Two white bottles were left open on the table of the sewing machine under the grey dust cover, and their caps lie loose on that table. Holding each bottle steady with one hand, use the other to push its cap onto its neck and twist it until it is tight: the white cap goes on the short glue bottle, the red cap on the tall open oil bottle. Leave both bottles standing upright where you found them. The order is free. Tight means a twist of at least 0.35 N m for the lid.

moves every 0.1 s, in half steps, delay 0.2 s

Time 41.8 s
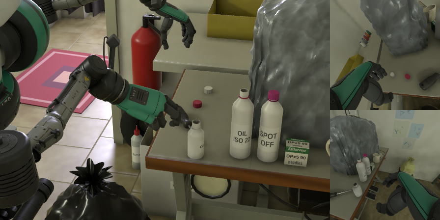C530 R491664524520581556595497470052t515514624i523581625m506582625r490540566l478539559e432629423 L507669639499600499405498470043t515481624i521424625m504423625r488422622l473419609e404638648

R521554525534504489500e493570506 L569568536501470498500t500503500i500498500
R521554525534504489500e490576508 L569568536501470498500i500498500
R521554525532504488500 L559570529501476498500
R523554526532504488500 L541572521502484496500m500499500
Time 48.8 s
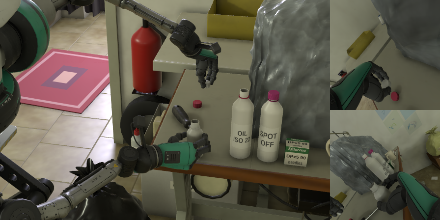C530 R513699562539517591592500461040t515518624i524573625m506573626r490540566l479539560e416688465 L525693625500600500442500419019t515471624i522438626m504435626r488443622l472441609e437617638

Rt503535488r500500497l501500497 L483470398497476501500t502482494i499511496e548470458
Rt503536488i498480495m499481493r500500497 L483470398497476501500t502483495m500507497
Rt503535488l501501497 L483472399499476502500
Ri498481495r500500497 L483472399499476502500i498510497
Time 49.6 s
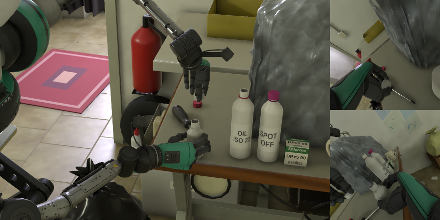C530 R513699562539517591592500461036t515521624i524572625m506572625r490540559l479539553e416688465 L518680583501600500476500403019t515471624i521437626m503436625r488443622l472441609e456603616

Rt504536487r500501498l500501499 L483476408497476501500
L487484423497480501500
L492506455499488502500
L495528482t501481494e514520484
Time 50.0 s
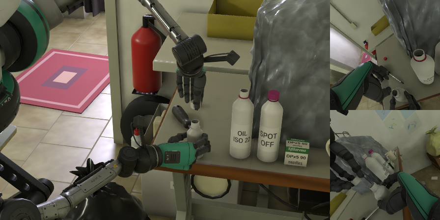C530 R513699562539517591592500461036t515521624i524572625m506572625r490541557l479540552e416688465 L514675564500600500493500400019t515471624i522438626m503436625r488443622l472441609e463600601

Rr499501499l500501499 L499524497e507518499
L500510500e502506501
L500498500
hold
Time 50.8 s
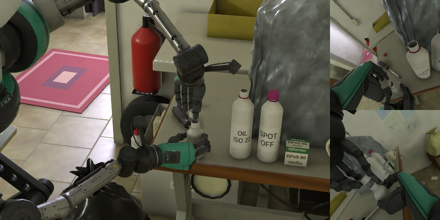C530 R513699562539517591592500461036t516521624i524572625m506572625r490542556l478542551e416688465 L514679561499600500495500400019t515471624i522438626m503436625r488443622l472441609e465602599

L502508505
L502508505
L502510505
L501510503
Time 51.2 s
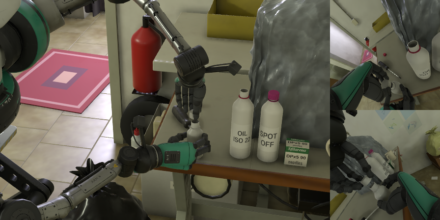C530 R513699562539517591592500461036t516521624i524572625m506572625r490542556l478542551e416688465 L514680562499600500495500400019t515471624i522438626m503436625r488443622l472441609e465603599

L499510502
L498510499
L498512499
L500510500
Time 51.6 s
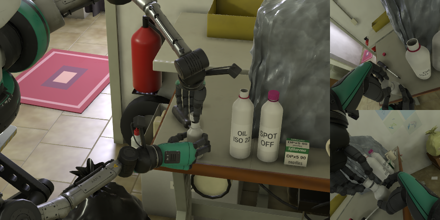C530 R513699562539517591592500461036t516521624i524572625m506572625r490542556l478542551e416688465 L514683563499600500495500400019t515471624i522438626m503436625r488443622l472441609e465604599

L500510500
L500512500
L500512500
L500510500
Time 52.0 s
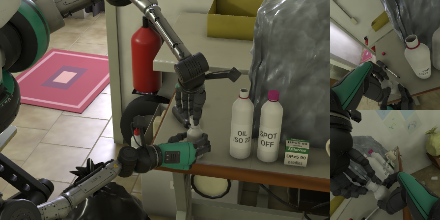C530 R513699562539517591592500461036t516521624i524572625m506572625r490542556l478542551e416688465 L514685563499600500495500400019t515471624i522438626m503436625r488443622l472441609e466605598

L500510500
L497512501
L500498500t503480494m501507497
L499498502
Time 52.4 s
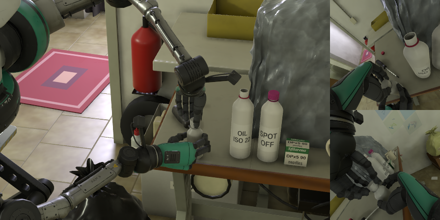C530 R513699562539517591592499461036t516521624i524572625m506572625r490542556l478542551e416688465 L515686562500600500495500400019t515471624i522438625m503436625r488443622l472441609e466605598

hold
hold
hold
L500500500
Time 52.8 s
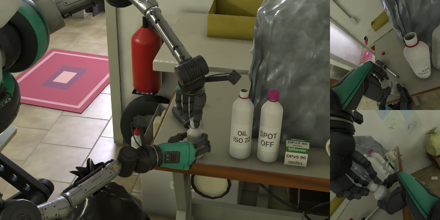C530 R513699562539517591592500461036t516521624i524572625m506572625r490542556l478542551e416688465 L515686563499600500495500400019t515471624i522438625m504436625r488443622l472441609e466605598

L500500500500510500500i498512496
L500502500501546498500
L498502499501580498500
L496502498501596498500t501479493m501507498
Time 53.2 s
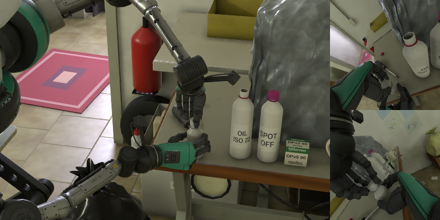C530 R513699562539517591592500461036t516521624i524572625m506572625r490542556l478542551e416688465 L515686563500600500480500402019t516471624i521438625m504436624r488443622l472441609e465604600

Rt503536487m499483494r500501500 L496502498500598500500
L497502501500598500500e453508582
L497502501500600500500
L497502503500600500500
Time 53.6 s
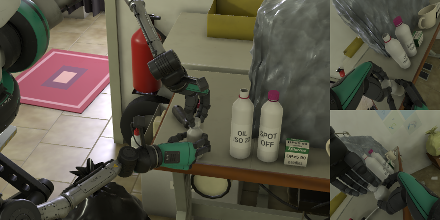C530 R513699562539517591592500461036t516521624i524572625m506572625r490543556l478542551e416688465 L514686562500600500421500439019t517471624i520438626m504437625r488443622l472441609e457602614

L495502502500598500500t499480494m500506498
L497504503501598498500
L496504505501596498500
L497504505502584501500e465502528
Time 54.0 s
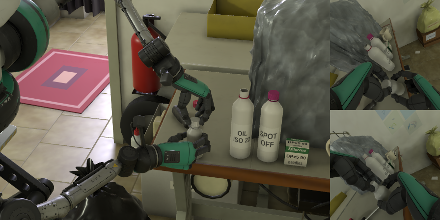C530 R513698562539517591592499461036t515521624i524572625m506572625r490543556l478542551e416688465 L514687562500600500400500507019t517471624i520438626m504436625r488443622l472441609e445607630

L497504505502570501500t498483494i500512496e484484506
L500504504500564500500
L501504507500562500500t498484495
L501504507499562502500t499481494
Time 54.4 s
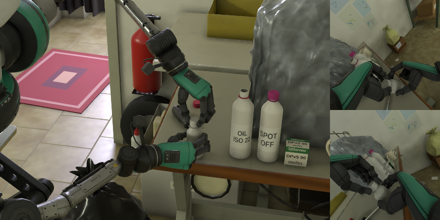C530 R513698562539517591592499461036t515521624i524572625m506572625r490543556l478542551e416688465 L513687562500600500420500560019t516471624i521437626m504436625r488443622l472441609e440607633

L499504506501564503500t499480493i499513496m501507497
L499506506501572503500
L500506504501580503500
L500504504499564502500
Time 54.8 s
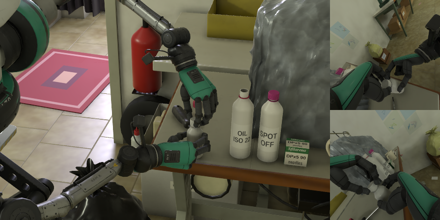C530 R513698562539517591592499461036t515521624i524572625m506572625r490543556l478542551e416688466 L513687562500600500457500590019t516470624i521437626m504436625r488443622l472441609e442613634

L499504502500530500500t499479493i499514495m500508497
Lm500509497
hold
L500500500500500500500
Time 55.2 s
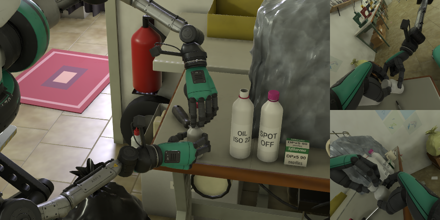C530 R513698562539517591592500461036t516521624i524572625m506572625r490543556l478542551e416688465 L513687562500600499485501599019t515470624i521438625m504435625r488443622l472441609e446615631

hold
hold
hold
hold
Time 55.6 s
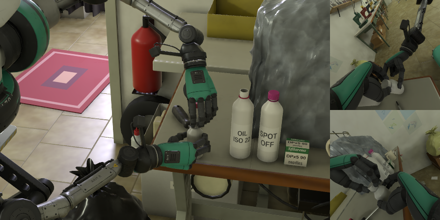C530 R513699562539517591592500461036t516521624i524572625m506572625r490543556l478542551e416688465 L513687562501600499485501599019t515470624i521438625m504435625r488443622l472441609e446615631

L500500500500500500500
hold
hold
hold
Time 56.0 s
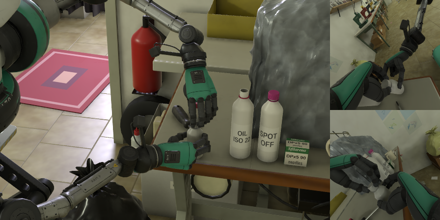C530 R513699562539517591592500461036t516521624i524572625m506572625r490543556l478542551e416688465 L513687562501600499485501599019t515470624i521438625m504435625r488443622l472441609e446615631

Lt500486496i499509497m501506498
Lt500497499i500502499m500501499
Lt500501500i500499500m500499500r500499500l500499500
Lt500501500i500499500m500499500r500498500l500498500
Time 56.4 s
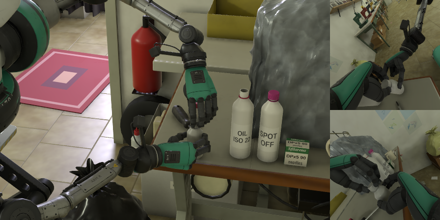C530 R513699562539517591592500461036t516521624i524572625m506572625r490543556l478542551e416688465 L513686562501600499485501599020t515471624i521437625m504435625r488443622l472441609e446615631

Lt500502500i500499500m500498500r500497500l500497500
Lt500502500i500498500m500498500r500497500l500497500
Lt500505500i500494500m500495500r500492500l500492500
Lt500504500i499494500r500491500l500491500
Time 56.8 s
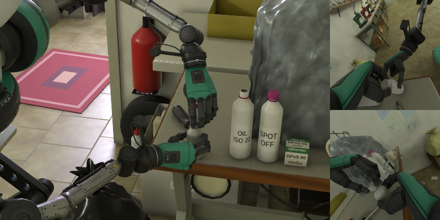C530 R513699562539517591592500461036t516521624i524572625m506572625r490543556l478542551e416688465 L513687562501600499485501599025t515473624i522434626m504432625r488440622l472438609e446615631

Lr500490500l500491500
Li500499500m500501500r500494500
L500498500502490501500m500501500
L501498503501458503500i500501500
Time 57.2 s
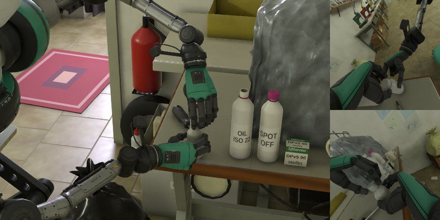C530 R513699562539517591592500461036t516521624i524572625m506572625r490543556l478542551e416688465 L513687562501600499485501599033t515477624i521429626m504429625r488430622l472428609e446615631

Rt502536487i498481495m500483495 L502500505502430501500
L501498503500426500500e473468512
L501496498498436499500
L500496496498442499500
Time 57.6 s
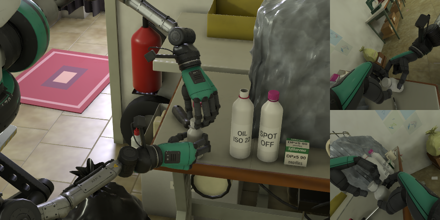C530 R513698562539517591592499461036t515521624i524572625m506572625r490543556l478542551e416688465 L513687563499600500446499584033t515477624i521429626m504430625r488429622l472428609e441611634

L500498496498444499500
L499498497500444500500e504462482
L499498497500442500500e506502496
L501500498498440499500e508528506
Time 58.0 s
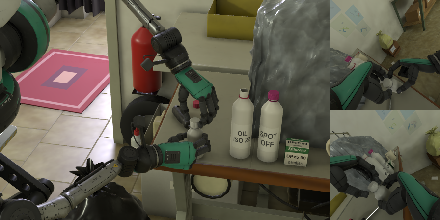C530 R513698562539517591592500461036t515521624i524572625m507573626r490543556l478542551e416688465 L513687562499600500416499555033t515477624i521429626m504430625r488429622l472428609e441601631

L504500500498428499500e519530498
L505498498498410499500
L504498495500400500500
L504498495500396500500
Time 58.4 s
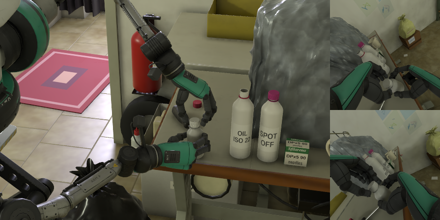C530 R513698562539517591592499461036t515521624i524572625m507573626r490543556l478542551e416688465 L513687562500600499400500503033t515477624i521430626m504430625r488429622l472428609e445605629

L503500497500394500500
L503500499500394500500
Rt504536487i497480494m499482493 L501500498500418500500
L499500497499460502500
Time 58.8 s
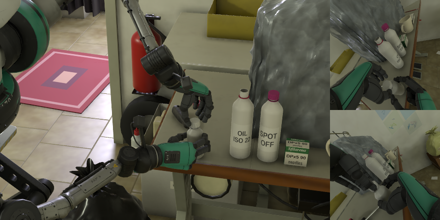C530 R513698562539517591592500461036t515521624i524572625m507573626r490543556l478542551e416688465 L514686562501600500426500433033t515477624i521430626m504430625r488429622l472428609e458600611

hold
hold
L499500502500500500500
hold
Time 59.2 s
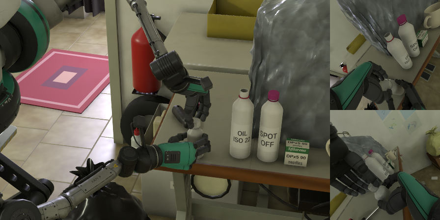C530 R513699562539517591592499461036t515521624i523572625m507572625r490543556l478542551e416688465 L514686562500600499439500421033t515477624i521430626m504430625r488429622l472428609e460600607

hold
L501502498t500495500i500507500m500505500r500506500l500506500
L503504499t500490500i500512500m500511500r500512500l500511500
Lt500489500i500509500m500511500
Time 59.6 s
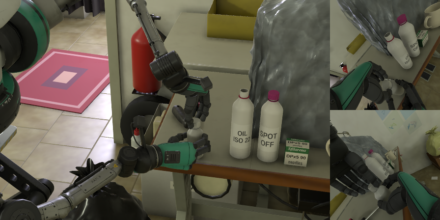C530 R513699562539517591592500461036t515521624i523572625m506572625r490543556l478542551e416688465 L514687562500600499439500421031t515476624i521431626m504430625r488430622l472429610e460600607

L500500500500506500500t500502500i500507499m500505500r500506500
L500500500500538500500t501493498m500501499r500504500l500503500e486508531
L499500502502572501500t502478493i499511496m500504497
L497500503500590500500t503465486i499515494m500506496
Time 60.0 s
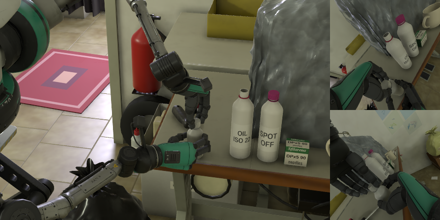C530 R513699562539517591592500461036t515521624i523572625m506572625r490543556l478542551e416688465 L515687562500600500431500428022t516475625i521439626m504437626r487441622l472439609e459600610

L497500503501592498500t503464485i499518493m501509496
L497500503501592498500i499520492m501511496r500502500l501502500
L498500504502592501500t501467486i499521492m501512496
L498502504502592501500m501512495
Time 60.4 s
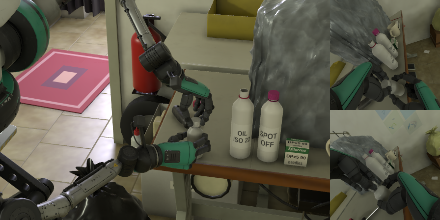C530 R513698562539517591592500461036t516521624i523572625m506572625r490543556l478542551e416688465 L514687562500600500401500487017t518469624i521438626m504436625r487443622l472440610e449603625

L499502506500586500500t500469487i500520492
L502500505498556499500t499471488m501511496
Lt498472489i500519493
L501500503500504500500t498473489i499517493m501510496
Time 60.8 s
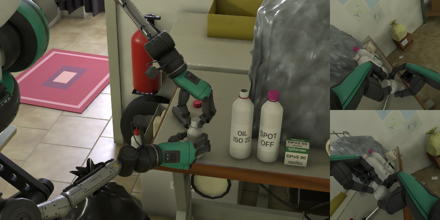C530 R513698562539517591592499461036t516521624i523572625m506572625r490543556l478542551e416688466 L514687562500600499410500543017t518470624i522439626m504436625r487444622l473442610e441607633

Lt498474490i498517494
Lt498475490i498516494
Lt498480493i498513496m500508497
Lt499492498i500505499m500503499
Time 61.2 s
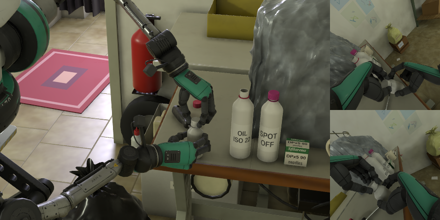C530 R513698562539517591592500461036t516521624i523572625m506572625r490543556l478542551e416688466 L514687562500600499411500545018t517470624i522439626m504436626r487444622l473442610e441607633

Lt501500500i501500500m500499500
Lt500501500i501499500r500498500l500498500
Lt500501500i500498500m500498500r500497500l500497500
Lt499501500m500498500r500496500l500496500
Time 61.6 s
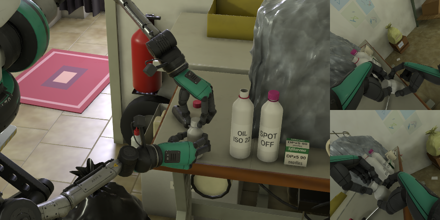C530 R513698562539517591592500461036t516521624i523572625m506572625r490543556l478542551e416688465 L514687562500600499411500545021t518472624i523437626m504435626r487444622l473441610e441607633

Lt499504499i499494499m500495499r500494500l500494500
Lt497506500i499492499r500491499l500489500
Li499492499r500491500l500490500
Lt498502500i499497499m500499500r500492500
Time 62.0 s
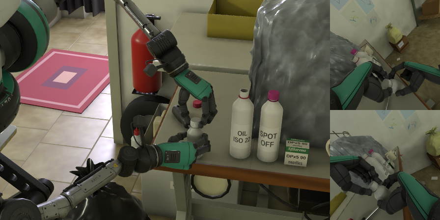C530 R513699562539517591592500461036t516521624i523572625m506572625r490543556l478542551e416688465 L514687562500600499410500544029t517475624i522432625m504430625r487437622l473434610e441607633

L500500500500496500500i499500500
L499500497500466500500t500499500i499502500e509504495
L498498495500432500500r500499500
L499496493498414499500
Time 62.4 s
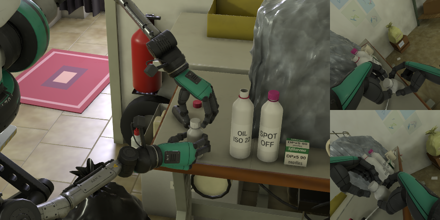C530 R513699562539517591592500461036t516521624i523572625m506572625r490543556l478542551e416688465 L514688562499600500406499535033t515477624i521429625m504429625r487430622l473428610e442607633

L499496493498408499500
L501498494500406500500
L501498494500406500500
L500498496500406500500
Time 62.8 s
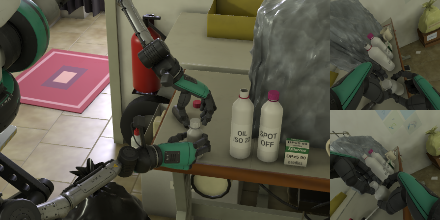C530 R513699562539517591592500461036t515521624i523572625m506572625r490543556l478542551e416688465 L514687562500600499405500470033t515477624i521430625m504429625r487429622l473428610e451602622

L501500498500406500500
L500500500499406502500e543508432
L500500500499406502500
L500502500499408502500
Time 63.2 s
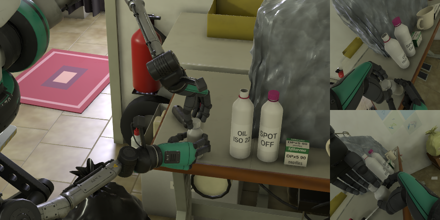C530 R513699562539517591592500461036t515521624i523572625m506572625r490543556l478542551e416688465 L514687561501600499446500416033t515477624i521430625m504429625r487429622l473428610e461601606

L500502500499410502500e527524451
L500500500500438500500
L499500502502476501500
L497498501500496500500
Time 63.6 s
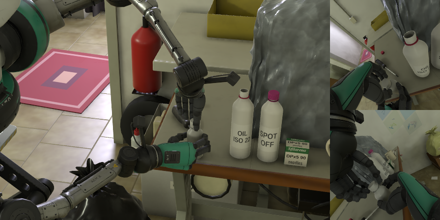C530 R513699562539517591592500461036t515521624i523572625m506572625r490543556l478542551e416688465 L514687562501600500504500400033t515477624i521430625m504429625r487429622l473428610e467605596

hold
hold
L501502503t500499500m500501500r500502500l500501500
L500504504t500493500i500506500m500507500r500508500l500506500
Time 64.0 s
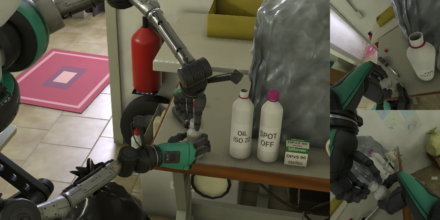C530 R513699562539517591592499461036t515521624i523572625m506572625r490543556l478542551e416688465 L514687562501600500506500400033t515477624i521430625m504429625r487429622l473428610e467605596

Lt500488500i500511500m500512500r500512500l500511500
L499500502i500511500r500506500
Lt500492498i500502499m500501499l500503500
Lt502478492i500507497m500503497
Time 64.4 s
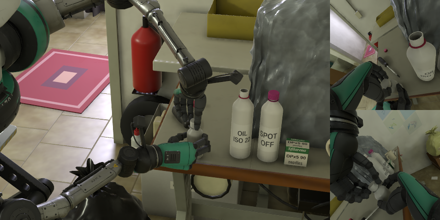C530 R513699562539517591592500461036t515521624i523572625m506572625r490543556l478542551e416688465 L514687562501600500506500400021t515472625i521436626m504436626r487439622l473437610e467606596

Lt504466485i499513494m500506496
Li499516494m500509496
Lt503468486i499521493m501513495r500503500l500503500
Lt503470486i499522492m501514495
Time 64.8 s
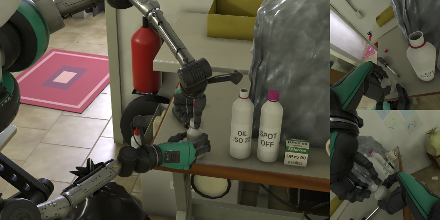C530 R513698562538517591592499461036t515521624i523572625m506572625r490543556l478542551e416688465 L514687562501600500506500400019t516467623i521433625m503434625r487438622l472436610e467606596

L500500500500502500500
L500500500500512500500t503469486
L499500502500522500500e496500514
L499498502500526500500
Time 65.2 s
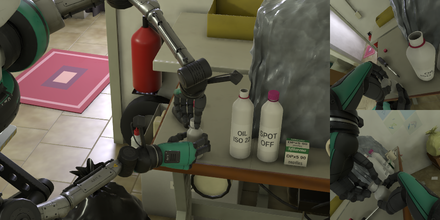C530 R513698562539517591592499461036t515521624i523572625m506572625r490543556l478542551e416688465 L514687562501600500502500400018t516468624i521434625m504435625r487441622l472439610e467605596

L500498500500528500500
L500500500500528500500
L500500500500528500500
L500498500500528500500
